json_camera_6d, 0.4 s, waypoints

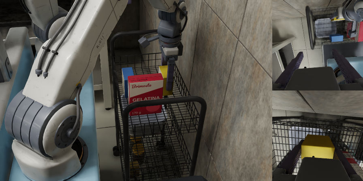R 100 -36 993, 0 78 62, 15 61 -77, 69. L -30 -300 930, 0 78 62, 15 61 -78, 80. Camera 1129, 0 -78 -62
{"right": {"position": [0.100, -0.036, 0.993], "rotation": [0.989, -0.089, 0.119, 0.148, 0.615, -0.775], "gripper": 0.069}, "left": {"position": [-0.030, -0.300, 0.930], "rotation": [0.989, -0.096, 0.117, 0.151, 0.612, -0.776], "gripper": 0.080}}

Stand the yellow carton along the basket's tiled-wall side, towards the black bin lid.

{"right": {"position": [0.122, -0.004, 0.924], "rotation": [0.989, -0.094, 0.115, 0.148, 0.610, -0.778], "gripper": 0.063}, "left": {"position": [-0.030, -0.300, 0.929], "rotation": [0.989, -0.096, 0.117, 0.151, 0.612, -0.776], "gripper": 0.080}}
